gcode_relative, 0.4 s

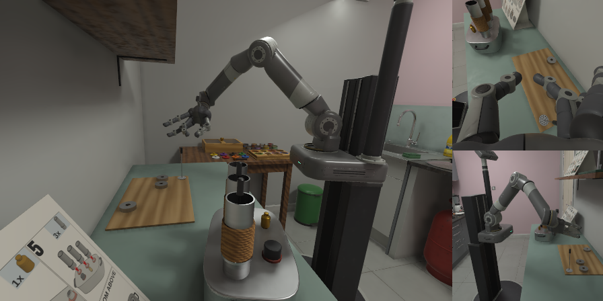R 617 -35 264, 13 83 -55, 99 -15 0, 22, tips 0 -24 176, 30 124 157, 0 22 178, -30 122 159. Base. Camera 446 896 419, 2 -97 -24, -100 -3 4

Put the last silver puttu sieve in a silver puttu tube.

G91 G1 X48.6 Y-68.7 Z-25.9 A0.0 B0.0 C2.2 S21.9
